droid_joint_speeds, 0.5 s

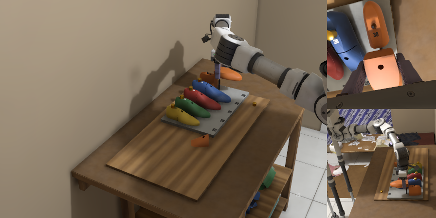R joints 9 101 105 64 72 82 -67, 734 -416 110, -1 0 -100, -5 -100 0, 55. Torso joints 633. Base. Camera 199 1065 928, 41 -74 -54, -89 -46 -4

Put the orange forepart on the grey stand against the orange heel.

[0.01, -0.05, 0.03, 0.00, 0.03, -0.05, 0.00, 0.59, 0.000, 0.000, 0.000, 0.000]
